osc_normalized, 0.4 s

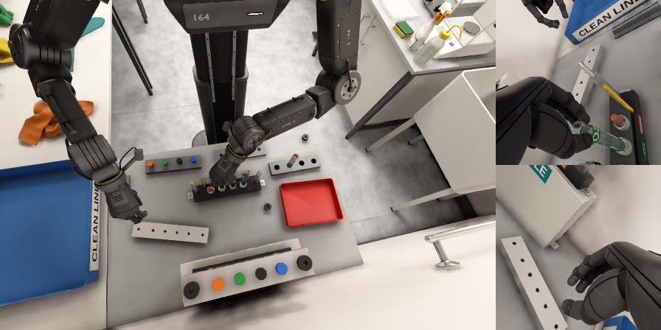R 432 -308 192, 0 0 -100, 98 17 0, 16, tips 13 25 104, 20 54 105, 5 54 105, -8 34 56, -18 33 50. L 368 -76 148, 5 0 -100, -55 84 -3, 12, tips 12 -27 104, 19 -49 105, 5 -54 106, -9 -36 47, -17 -33 44. Base. Camera 591 -86 829, -34 14 -93, 20 98 8

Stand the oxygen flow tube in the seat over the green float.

[0.000, 0.000, 0.000, 0.000, 0.000, 0.000, 0.60, 0.000, 0.000, 0.000, 0.000, 0.000, 0.000, 0.000, 0.000, 0.000, 0.000, 0.000, 0.000, 0.000, 0.000, 0.000, -0.004, -0.001, -0.056, 0.000, 0.000, 0.000, 1.00, 0.000, 0.000, 0.000, 0.000, 0.000, 0.000, 0.000, 0.000, 0.000, 0.000, 0.000, 0.000, 0.000, 0.000, 0.000, 0.000, 0.000, 0.000]
